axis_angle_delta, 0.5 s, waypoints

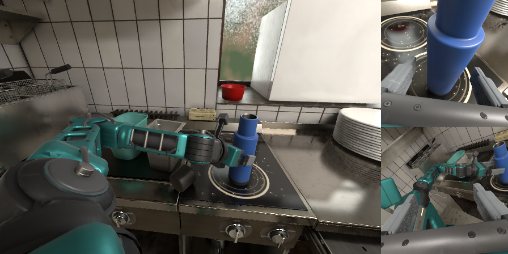R 296 -90 417, -12 97 -19, 92 3 -40, 94. L 478 305 134, 87 8 -48, 9 -100 -1, 94. Camera 97 72 429, 56 70 -43, 78 -62 0

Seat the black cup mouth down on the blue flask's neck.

right position: 0.0 0.0 0.0
left position: -10.6 7.0 -3.2; rotation: 0.19 0.94 0.28 32.8
